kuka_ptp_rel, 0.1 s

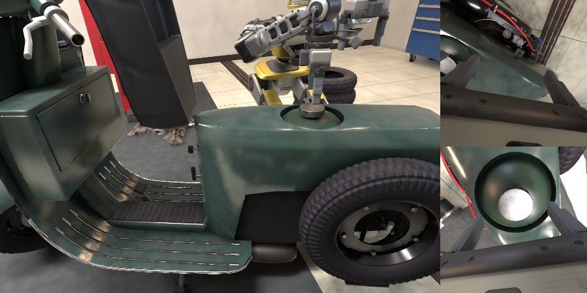R joints 88 27 -57 59 71 -115 141, 566 -237 717, 1 1 -100, 92 -40 0, 108. L joints 125 -3 -104 56 -53 97 -123, 464 -42 811, 0 0 -100, 0 100 0, 110. Torso joints 52. Camera 1210 -631 982, -84 16 -51, 22 97 -6

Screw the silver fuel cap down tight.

R: PTP_REL {A1 2.68, A2 2.09, A3 -3.55, A4 3.11, A5 4.73, A6 0.17, A7 2.51}
L: PTP_REL {A1 -0.03, A2 0.06, A3 -0.01, A4 0.14, A5 -0.02, A6 -0.09, A7 0.05}
